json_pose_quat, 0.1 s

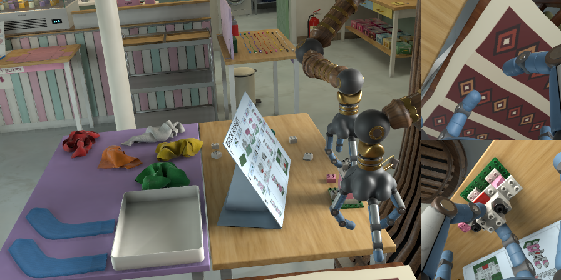R 374 312 139, 1 2 -100, 100 -9 1, 24, tips 0 -22 178, 117 0 176, 0 21 178, -117 0 177. L 450 705 158, 0 0 -100, -99 15 0, 53, tips 0 36 166, 146 0 158, 0 -36 166, -146 0 158. Base. Camera 858 1739 909, -2 -91 -41, -99 6 -8
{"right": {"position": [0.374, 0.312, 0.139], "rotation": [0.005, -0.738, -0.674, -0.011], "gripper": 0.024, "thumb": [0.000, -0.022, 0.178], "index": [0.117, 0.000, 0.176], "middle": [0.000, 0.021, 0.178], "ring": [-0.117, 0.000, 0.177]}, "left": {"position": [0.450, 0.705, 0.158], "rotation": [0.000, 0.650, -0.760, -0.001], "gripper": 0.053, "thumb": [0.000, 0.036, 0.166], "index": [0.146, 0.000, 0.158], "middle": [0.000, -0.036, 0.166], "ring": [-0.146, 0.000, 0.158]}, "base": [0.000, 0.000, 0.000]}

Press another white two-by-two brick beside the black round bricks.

{"right": {"position": [0.375, 0.311, 0.133], "rotation": [0.002, -0.738, -0.674, -0.009], "gripper": 0.009, "thumb": [0.000, 0.009, 0.158], "index": [0.116, 0.000, 0.177], "middle": [0.000, -0.022, 0.146], "ring": [-0.116, 0.000, 0.177]}, "left": {"position": [0.451, 0.706, 0.158], "rotation": [0.001, 0.650, -0.760, -0.001]}}
